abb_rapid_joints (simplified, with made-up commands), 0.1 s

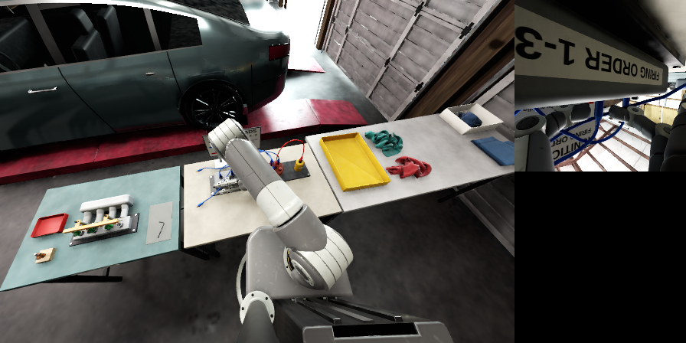R joints -39 72 -20 126 16 -116 -40, 532 286 819, 60 74 -30, -78 63 0, 25, tips 0 -26 158, 30 125 157, 0 23 160, -30 125 156. Torso joints 797. Base. Camera 9 155 1652, 54 -2 -84, -3 -100 0
MoveAbsJ [-38.7,71.6,-19.7,126.3,16.0,-116.3,-39.8], v10, fine, tool0;
g_MoveTo 25.2;
Set_thumb [0.0,-25.9,157.6];
Set_index [30.3,124.9,156.9];
Set_middle [0.0,22.6,159.8];
Set_ring [-30.3,125.3,156.5];
Set_torso [797.2];
Set_base [0.0,0.0,0.0];

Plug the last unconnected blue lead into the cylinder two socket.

MoveAbsJ [-38.6,71.9,-19.5,125.9,16.3,-116.2,-39.9], v20, fine, tool0;
g_MoveTo 25.0;
Set_thumb [0.0,-26.0,157.4];
Set_index [30.3,125.3,156.5];
Set_middle [0.0,22.2,159.2];
Set_ring [-30.3,125.2,156.6];
Set_base [-0.2,0.0,0.0];
